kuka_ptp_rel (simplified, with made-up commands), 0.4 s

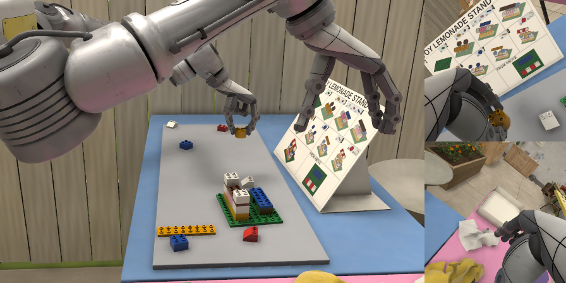R joints 61 73 -30 83 -108 81 -161, 689 -399 351, 0 0 -100, 100 0 0, 104, tips 9 -10 133, 25 112 135, 7 113 135, -11 113 131. L joints 66 56 -75 124 39 -84 94, 630 163 155, 0 0 -100, -99 -14 0, 23, tips 16 -32 134, 25 -72 135, 6 -71 134, -11 -47 60. Torso joints 701. Base. Camera 447 -998 538, 9 94 -34, 100 -8 2

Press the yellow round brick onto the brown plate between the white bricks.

R: PTP_REL {A1 -0.13, A2 0.01, A3 0.00, A4 0.10, A5 -0.03, A6 -0.10, A7 0.06}
L: PTP_REL {A1 5.28, A2 -14.73, A3 -1.72, A4 -2.61, A5 1.02, A6 -9.12, A7 7.21}
L: GRIP(7.9)
L: SET_thumb({thumb_x -1.0, thumb_y 0.0, thumb_z 0.0})
SET_torso({t1 1.2})
